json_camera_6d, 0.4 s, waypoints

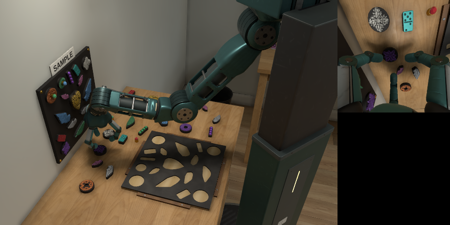R -250 104 1259, 0 79 62, 54 52 -66, 55, tips 0 -36 142, 31 18 142, -31 18 141. Base. Camera 906, 0 -79 -61
{"arm": {"position": [-0.250, 0.104, 1.259], "rotation": [0.839, -0.334, 0.430, 0.544, 0.519, -0.659], "gripper": 0.055, "thumb": [0.000, -0.036, 0.142], "index": [0.031, 0.018, 0.142], "middle": [-0.031, 0.018, 0.141]}, "base": [0.000, 0.000, 0.000]}

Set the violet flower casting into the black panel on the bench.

{"arm": {"position": [-0.266, 0.120, 1.281], "rotation": [0.871, -0.305, 0.386, 0.492, 0.527, -0.693], "gripper": 0.057, "thumb": [0.000, -0.036, 0.142], "index": [0.031, 0.018, 0.141], "middle": [-0.031, 0.018, 0.141]}, "base": [0.000, 0.000, 0.000]}
